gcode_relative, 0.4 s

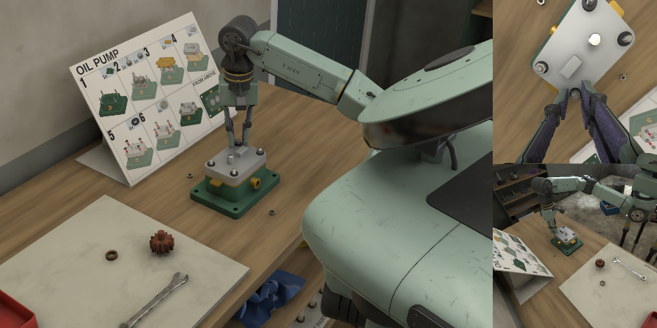R 726 -172 109, 0 0 -100, 61 79 0, 19. Base. Camera -154 598 848, 61 -55 -57, -67 -75 1

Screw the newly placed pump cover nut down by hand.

G91 G1 X0.1 Y0.0 Z0.5 A0.0 B0.0 C0.2 S0.0
